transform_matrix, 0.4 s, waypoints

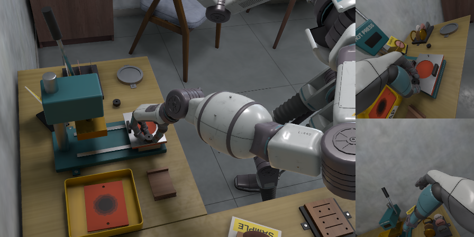R 716 -92 431, 22 89 -40, 96 -12 25, 119, tips 21 -14 152, 30 130 154, 6 130 155. L 619 308 86, -1 1 -100, -90 44 1, 18, tips 23 -36 153, 34 -74 155, 9 -76 154. Camera 620 1085 1017, -7 -68 -73, -100 1 9
right matrix: -0.171 0.960 0.220 0.716 0.444 -0.124 0.887 -0.092 0.880 0.249 -0.405 0.431; gripper: 0.119; thumb: 0.021 -0.014 0.152; index: 0.030 0.130 0.154; middle: 0.006 0.130 0.155
left matrix: -0.437 -0.899 -0.007 0.619 -0.899 0.437 0.011 0.308 -0.007 0.011 -1.000 0.086; gripper: 0.018; thumb: 0.023 -0.036 0.153; index: 0.034 -0.074 0.155; middle: 0.009 -0.076 0.154

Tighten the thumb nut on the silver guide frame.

right matrix: -0.171 0.960 0.220 0.717 0.444 -0.124 0.887 -0.092 0.879 0.249 -0.405 0.431
left matrix: -0.486 -0.874 -0.007 0.620 -0.874 0.486 0.003 0.309 0.001 0.008 -1.000 0.086; gripper: 0.004; thumb: 0.022 -0.053 0.148; index: 0.032 -0.064 0.152; middle: 0.008 -0.068 0.151
